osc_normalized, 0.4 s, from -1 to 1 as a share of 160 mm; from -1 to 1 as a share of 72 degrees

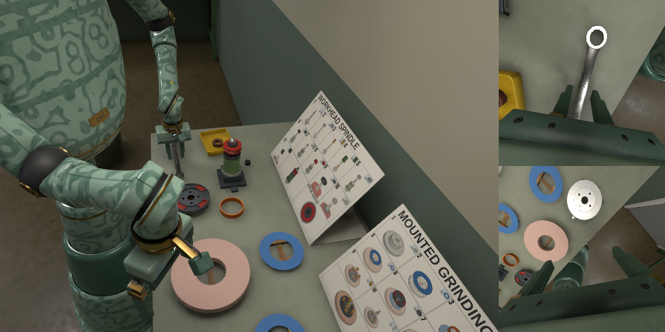R 469 -239 278, 0 0 -100, 0 -100 0, 110. L 125 293 29, -1 0 -100, -77 -64 0, 34. Base. Camera 684 -469 811, -25 70 -67, 92 39 6

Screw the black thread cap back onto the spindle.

[0.000, 0.000, 0.000, 0.000, 0.000, 0.000, -1.00, 0.226, 0.308, 0.299, 0.001, 0.004, 0.222, 0.38, 0.000, 0.000, 0.000]
